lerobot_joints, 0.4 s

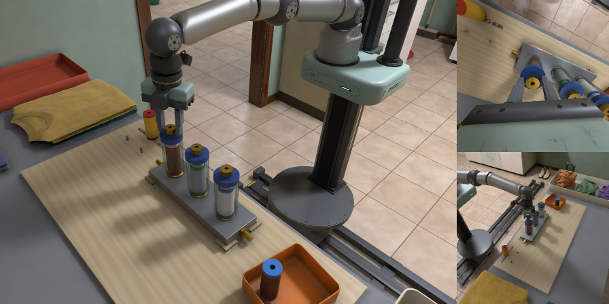R joints -1 70 -3 25 3 83 152, 780 8 187, 3 0 -100, -47 88 -2, 35. Torso joints 579. Base. Camera 1173 619 688, -54 -56 -63, -73 69 1
{"j1.pos": -1.2, "j2.pos": 70.2, "j3.pos": -2.8, "j4.pos": 24.6, "j5.pos": 2.5, "j6.pos": 83.3, "j7.pos": 151.8, "grip.pos": 32, "t1.pos": 578.7, "forward.pos": 0.0, "left.pos": 0.0, "turn_left.pos": 0.0}

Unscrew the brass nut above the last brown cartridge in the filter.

{"j1.pos": -1.2, "j2.pos": 70.1, "j3.pos": -2.8, "j4.pos": 24.7, "j5.pos": 2.5, "j6.pos": 83.3, "j7.pos": 151.8, "grip.pos": 15, "t1.pos": 578.7, "forward.pos": 0.0, "left.pos": 0.2, "turn_left.pos": 0.0}
